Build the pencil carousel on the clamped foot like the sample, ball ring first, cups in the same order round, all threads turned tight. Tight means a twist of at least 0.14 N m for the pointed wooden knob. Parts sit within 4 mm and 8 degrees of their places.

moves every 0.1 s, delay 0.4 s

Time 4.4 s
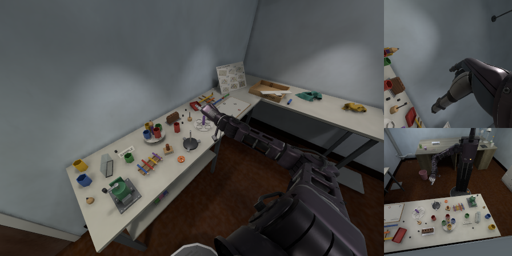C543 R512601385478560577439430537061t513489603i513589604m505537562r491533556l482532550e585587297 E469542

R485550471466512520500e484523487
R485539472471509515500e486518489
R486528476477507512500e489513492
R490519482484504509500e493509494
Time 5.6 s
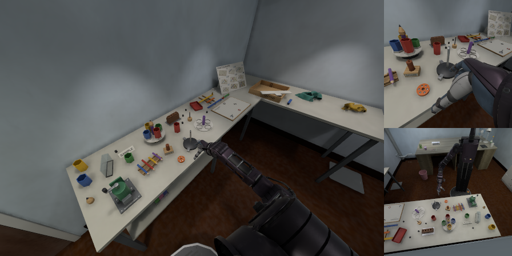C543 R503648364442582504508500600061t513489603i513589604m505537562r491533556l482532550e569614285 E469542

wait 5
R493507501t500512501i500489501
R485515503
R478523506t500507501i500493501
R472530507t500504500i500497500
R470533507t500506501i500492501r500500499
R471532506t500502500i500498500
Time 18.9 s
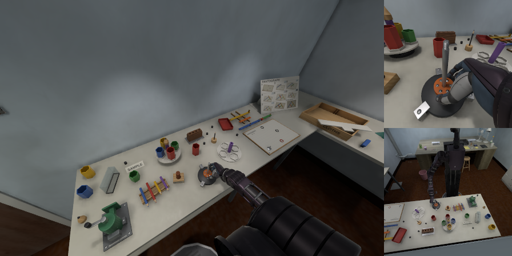C543 R521668341442581507512500599033t513507605i513568605m505538553r492536547l482535543e577617258 E469542

R541481524500511500500r500501503l501500501
R541491532500510500500l500500501
R539497536500510500500m500500501r500500503l500500501
R538499537501510500500l500500501
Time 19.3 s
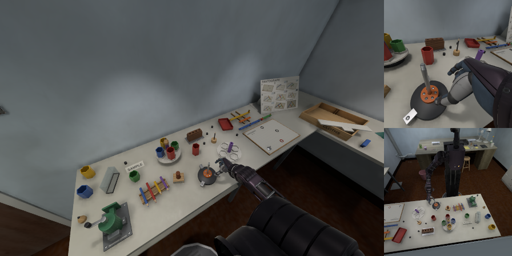C543 R533656343443581513522500597041t513502605i513576605m505536560r492534551l482533546e583612256 E469542

R538500536501510500500l500500501
R538500536500510500500r500500501l500500502
R537500534500510500500
R530500527500508499500
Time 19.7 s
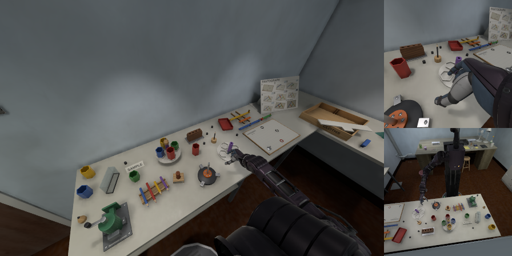C543 R550653357445581521537501593041t513503605i513576605m505536562r492534554l482533548e587607261 E469542

R520500519501505499500
R510500510
R502499503500501500500
R499499499
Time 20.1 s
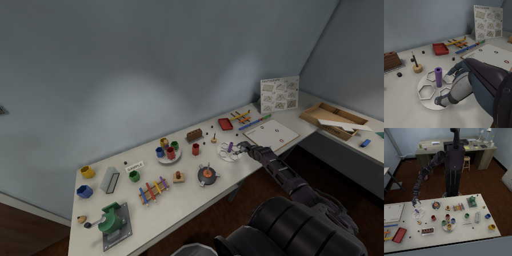C543 R566653372448580529549501587041t513503605i513576605m505536562r492534555l482533550e587604272 E469542

hold
hold
hold
R495506505t500504500i500496500
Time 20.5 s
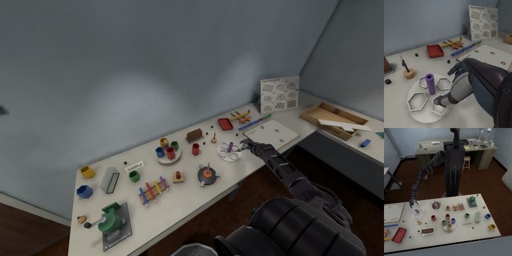C543 R570653376449580531552500585041t513503605i513576605m505536562r492534555l482533550e587603276 E469542

R492514509500501499500
R489519512t500504500i500496500
R487521512t500504500i500495500
R486521511
R487520509t500503500i500496500
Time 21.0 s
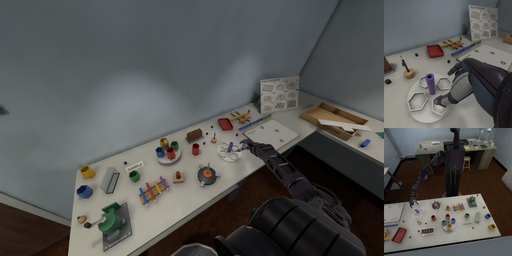C543 R570654376449580531552500585040t513503605i513575605m505536562r492534555l482533550e586603277 E469542

R489516507t500499500i500499500
R490513504t500505500i500494500m500500499r500500499
R494507502t500502500i500499500m500501500r499500500
Rt500505500i500496500
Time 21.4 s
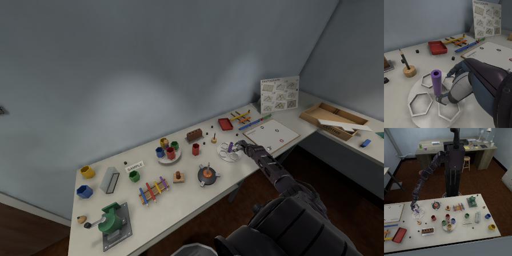C543 R565663381450581531553500585032t513508605i513569605m505536562r492534555l482533550e578608283 E469542

Rt500501500i500502500m500500501
Rt500499500
Rt500499500
hold
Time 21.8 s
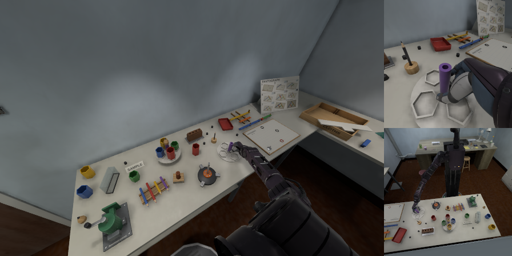C543 R562669384450581531553500585027t513511605i513565606m505536562r492534555l482533550e573610287 E469542

Rl501500500
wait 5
R499499498
hold
hold
hold
Rt500512500i500488500
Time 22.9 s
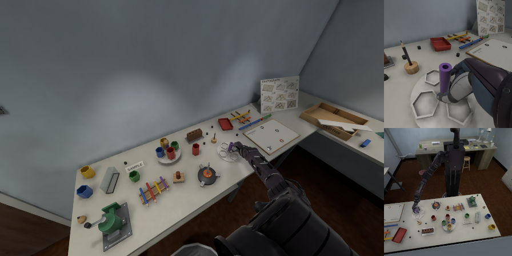C543 R562669384450581531553500585027t513512605i513567606m505536563r491534555l482533550e573610287 E469542

hold
Rt500512500i500487500
Rt500507500
Ri500499500
Rt500504499i501493498m500500499
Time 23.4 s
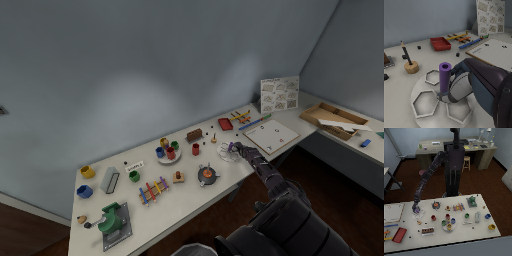C543 R562669383450581531553500585024t513514605i513565606m505536563r491534555l482533550e573610286 E469542

Rt501510496i502487495m500500497r500500498l500500498
Rt501515494i503481493
Ri503483494m500500497r500500498l501500498
Rt502517495m500500497r500500498l501500498
Rr500500498
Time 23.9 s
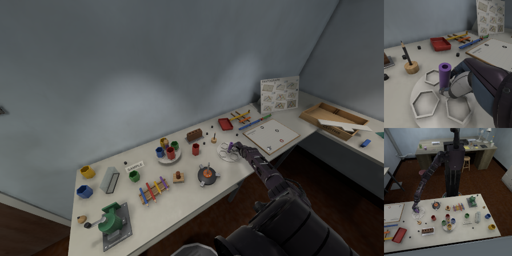C543 R562668383450581531553500585009t513524605i513555606m505536563r491534555l482533550e573610287 E469542

R499497500m500500497r500500498l500500498
R500489500
R499478499m500500497r500500498l500500498
R497465496500499500500e517491491
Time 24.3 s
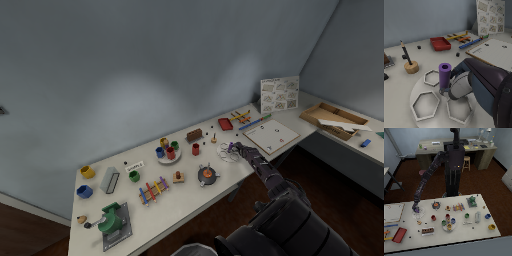C543 R562669383450581531553500585008t512524604i513552605m505537559r491534553l482533548e573610286 E469542

R493455493e521488488
R486452485500499500500m500501498r500501498l500501498
R477454476500498500500
R470460469
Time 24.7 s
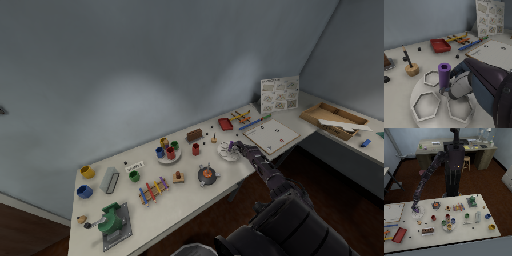C543 R562665383450581531553500585008t512524604i513553605m505537556r491534551l482533546e575610285 E469542

R465467464
R463472462500499501500r500501499l500501500
R463473463500498501500
R463473463
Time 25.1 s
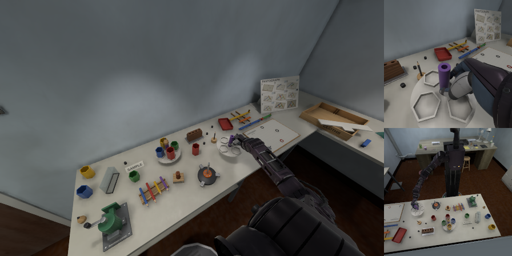C543 R556646378450581530551500586009t512524604i513553605m505538553r491534549l482534543e582606278 E469542

R463473463500498500500
R462475462e495505494
R463480462499498500500e499500499
R468499468e501500496
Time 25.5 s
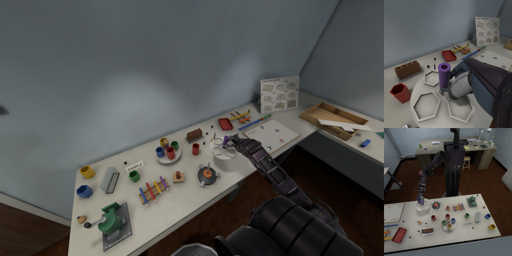C543 R542633363449581530550500586009t512524604i513553605m505538553r492535548l481535543e583610269 E469542

R475518476499498500500e498505490
R485525486
R494522494500498501500
R498513499
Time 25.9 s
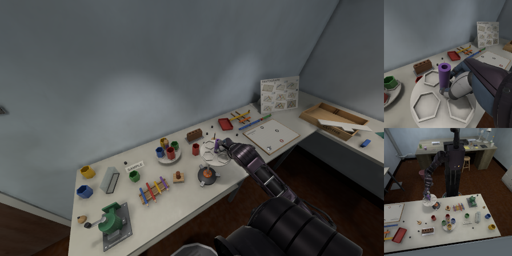C543 R527623347449581529549499587009t512524604i513553605m505538553r492535548l481535543e581612266 E469542

hold
hold
Rt504516495r500501499
hold
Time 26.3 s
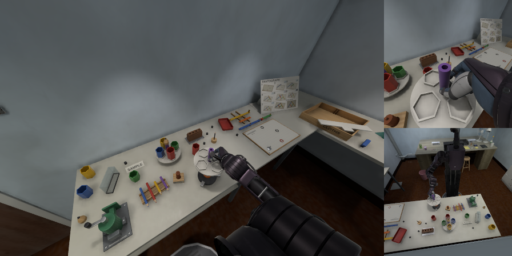C543 R521631340448581528547500588009t512524604i513553605m505538553r492535548l481535543e580614261 E469542

hold
hold
hold
hold
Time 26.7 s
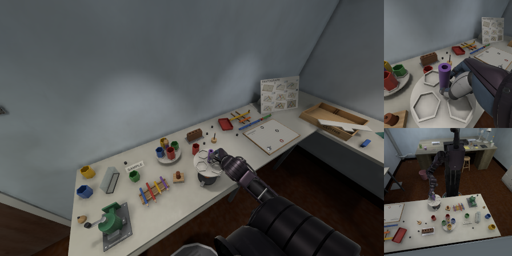C543 R521632340448581528547500588009t512524604i513553605m505538553r492535548l481535543e579615261 E469542

hold
R499500500
hold
R499499500
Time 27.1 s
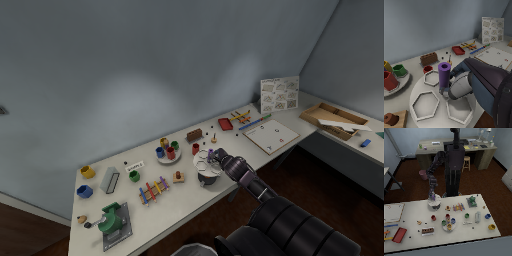C543 R521632340448581528547500588009t514524604i513553605m505538553r492536547l481535543e580615261 E469542

hold
hold
R499502500501500499500
R499504499
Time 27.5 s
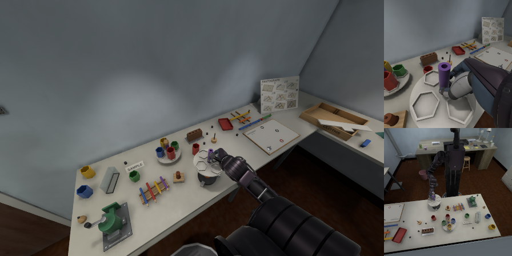C543 R521632341448581528547500588009t514524604i513553605m505538553r492536547l481535543e579615261 E469542

R499505499501500500500
R499504500
R500505500
R500505499
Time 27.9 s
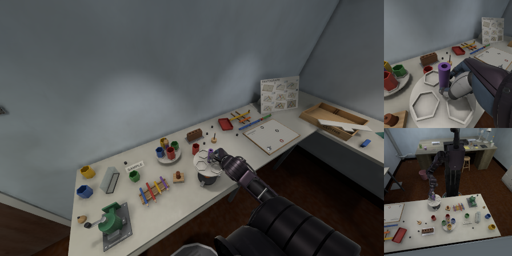C543 R521632341448581528547500588009t514524604i513553605m505538553r492536547l481535543e579615261 E469542

R499505499
R499505499
R499505500
R499504500
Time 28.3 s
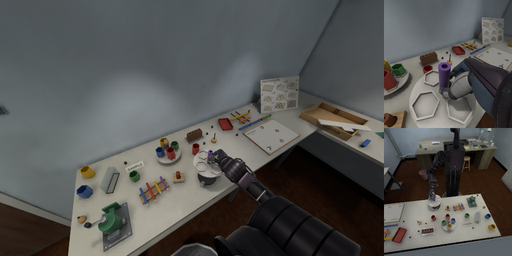C543 R521634341448580529547499588009t514524604i513553605m505538553r492536547l481535543e579615259 E469542

R499502500
hold
hold
R499511499
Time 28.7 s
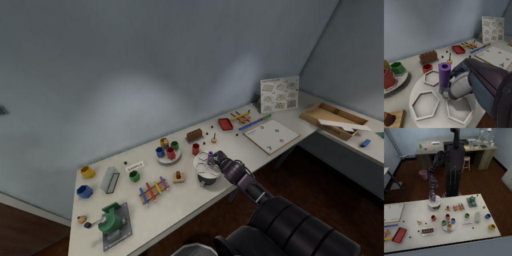C543 R521637341448580529547499588009t514524604i513553605m505538553r492536547l481535543e578616258 E469542

R499522499
R499530499e494505491
R499533500t501516495e493506491
R499534500e491506492
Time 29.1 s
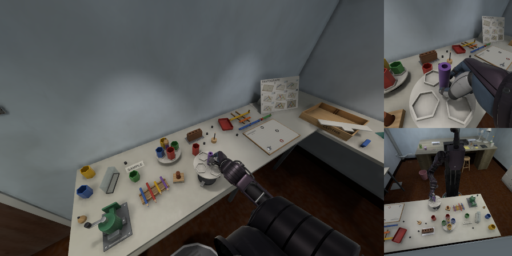C543 R521638341448580529547499588009t514524604i513553605m505538553r492536547l481535543e578616258 E469542

R499530500e491506493
R499522499e493504495
R500513499e496503497
Re499501499
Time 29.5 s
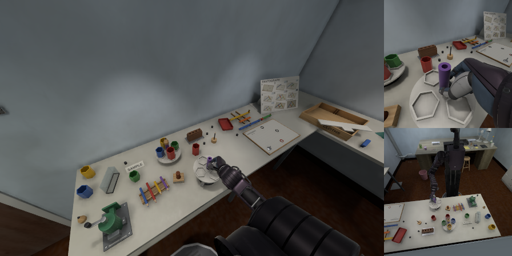C543 R521650341448580528547499588009t514524604i513553605m505538553r492536547l481535543e575619254 E469542

hold
R499499500
hold
hold
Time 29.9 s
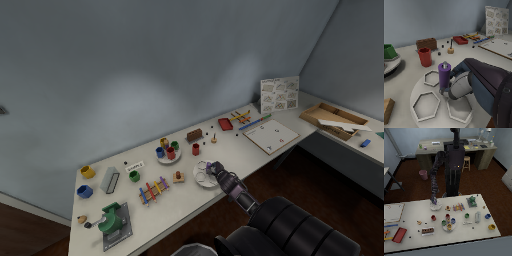C543 R521659341448580529547499588009t513524604i513553605m505538553r492536547l481535543e572621252 E469542

hold
Rt502508498i501492498
R499499499500501500500t501500500i500499500
Rt500498500i500502500
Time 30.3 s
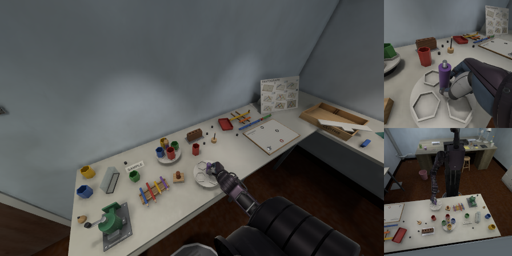C543 R521660341448580529547499588009t513524604i513553605m505538553r492536547l481535543e572621252 E469542

R500498499t500496500i500504500
R505490497t500490500i500511500m500500502r500500501l500500501
R513480493t500482500i500519500m500500505r500497503l500500503
R521468488t500486500r500499504l500499503e530478493
R526459485m500500505r500498504l501498505e536469491
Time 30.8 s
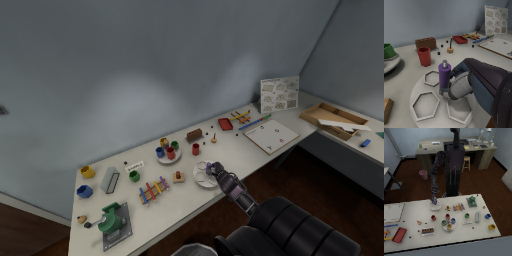C543 R521660341448580529547499588011t513522604i513554606m505538553r492536547l481535543e571621251 E469542

R526454483500499500500i500502500m500499504r500499505l501498503e537464490
R519455484500497499500m500499504r500499504l501499502
R495466490500491498500r500500503l500500501
R468481497500485498500l500500502
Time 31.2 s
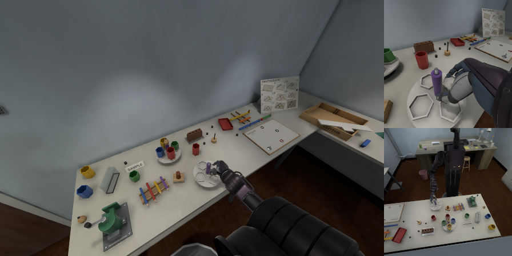C543 R526652338448580529548499588034t513508605i513571606m505538557r492534550l481535545e578616249 E469542

R451495503500482498500m500500501
R445505507500482498500e489510544
R444509508500483498500e483513546
R443509507500483498500
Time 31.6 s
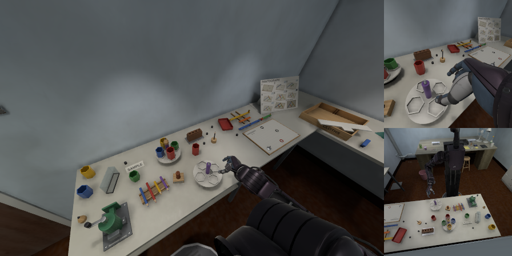C542 R532634332447581526542498591037t513505604i513573606m505537562r492533554l482533549e591603249 E469542

R443509507500482498500
R442509507500482498500
R442510507500482498500
R442510507500483498500
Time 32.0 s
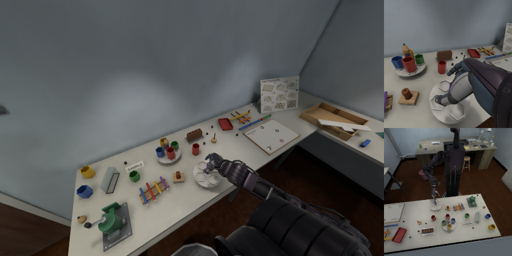C543 R511635333445583512518497598037t513505604i513573606m505536562r492534555l482533550e587607265 E469542

R441510508500483498500
R442509507500482498500
R442509507500482498500
R442509507500483498500
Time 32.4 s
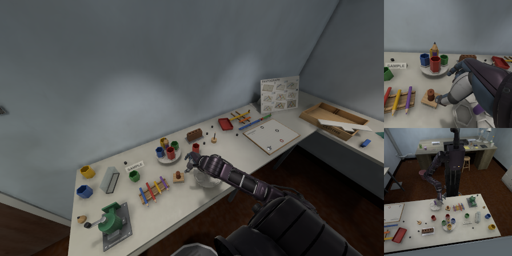C543 R488639335447584499493497600037t513505604i513573606m505536562r492534555l482533550e573613281 E469542

R441509507500483499500
R441509506500482499500
R441509506501482498500
R444508506501484498500
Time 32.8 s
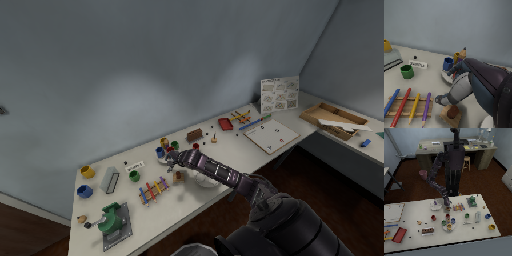C543 R465643338452586485468498595037t513505604i513573606m505536562r492534555l482533550e554617294 E469542

R455506505501487499500
R467504503501491499500
R482502500500495500500
hold
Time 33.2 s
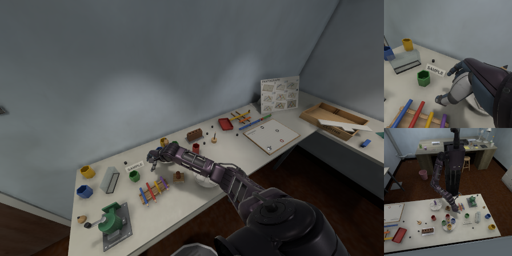C543 R441647340459588474445499583037t513505604i513573606m505536562r492534555l482533550e533614304 E469542

hold
hold
hold
hold
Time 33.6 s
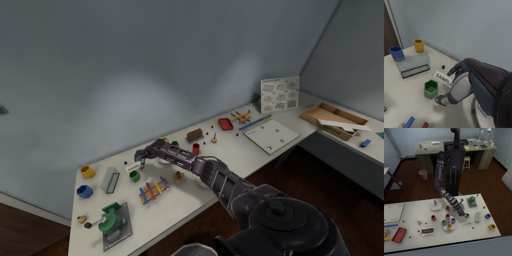C543 R427649342465588468433500575037t513505604i513573606m505536562r492534555l482533550e518609307 E469542

hold
hold
R500500498
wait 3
R495506498t500498500i500502499
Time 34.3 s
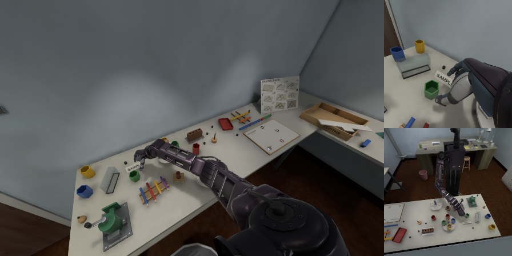C543 R427649342465588468433500575037t513505604i513573606m505536562r492534555l482533550e518609307 E469542

R491514496501501499500
R486521494501502499500
R484525493
R486525492500501500500
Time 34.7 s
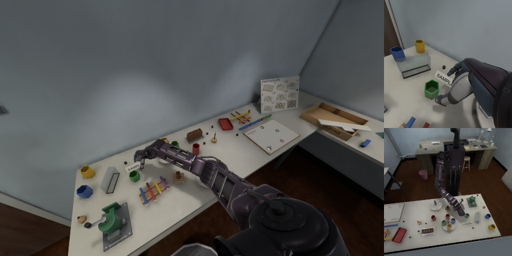C543 R427650342465588468433500575037t513505604i513573606m505536562r492534555l482533550e518610307 E469542

R489522492
R492517493
R494513495
R496508497
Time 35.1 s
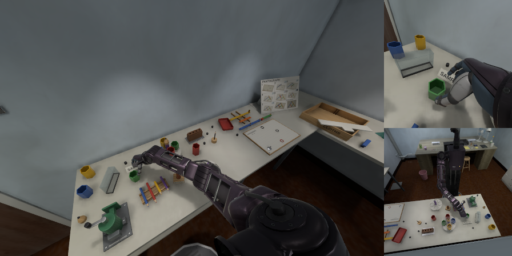C543 R422658340465589469435500576040t512503604i513575605m505536562r492534555l482533550e511611304 E469542

hold
hold
hold
hold
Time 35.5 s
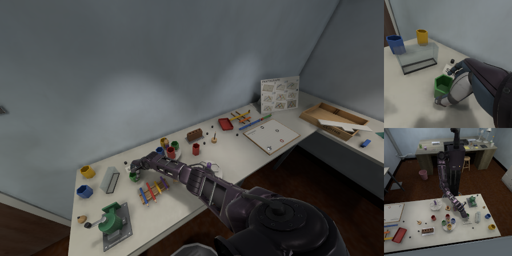C543 R418666337465588469435500576040t513503604i513575605m505536562r492534555l482533550e506611301 E469542

hold
Rt500506500i499492500
R500500499500501500500t500512500i499486500
Rt500512500
Rt500509500i500495500
Rt501500500i501498500
Rt501504499i502493499m500500498r500500499l500500499
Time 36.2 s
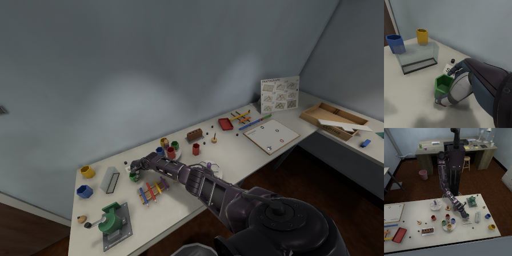C543 R418666337465588470435500576035t513506604i512571605m505536562r492534555l482533550e505611301 E469542

Rt501508499i502488498m500500497r500500497l501500498
Rt500511499
Rt500513498i500488498m500500497l501500498
R500497499m500500497r500500498l501500498
R503488499i501488498r500500498
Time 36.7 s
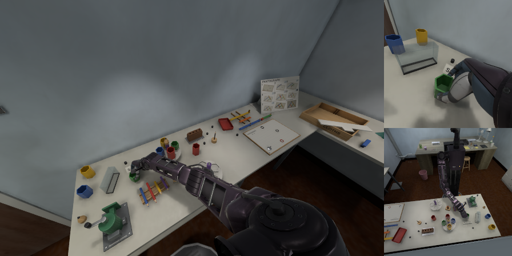C543 R418666338464588470436500576027t513511605i513565605m505537562r492534555l482533550e505611300 E469542

R509478499501501500500m500500497r500500498l500500498
R524474501501504500500e535505507
R540475502500506500500t501512499m500500498r500500498l500500498
R549477503499507500500m500500498r500500498
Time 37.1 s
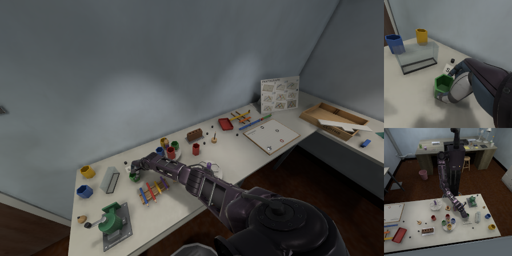C543 R418666337464588470436500576026t513512604i512564605m505537559r492534553l483533548e505611300 E469542

R552478503499508500500
R551479503500508500500
R551480503500508500500m500501499r500501499l500501499
R551480503500508500500
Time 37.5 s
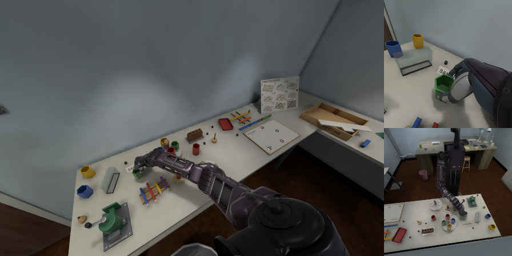C543 R428657338463589472440499580026t512512604i513564605m505537555r492533550l482533545e519614303 E469542

R551480504499508500500
R552479504499508500500
R551480503500507500500r499501499l500501499
R551480503500508499500
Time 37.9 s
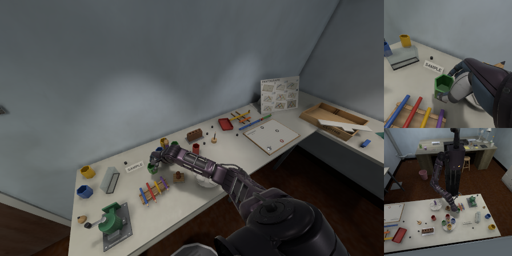C543 R449648340460589477450499586026t513512605i513564605m505537554r492534549l482533544e540615302 E469542

R551480504500508500500
R551479504500508500500e547467493
R551479504499508500500
R551480504499508500500
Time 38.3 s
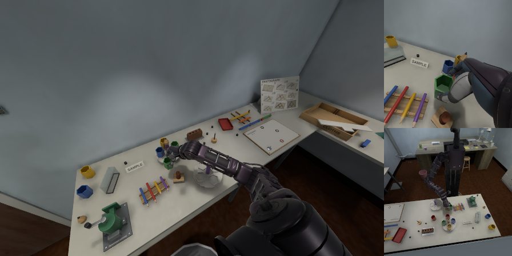C543 R471639342457588482460499592026t513512605i513564605m505538553r492534548l482534543e560610299 E469542

R550481504500508500500
R542483503500507499500
R534485502500505499500
R529487502500504500500e518466489
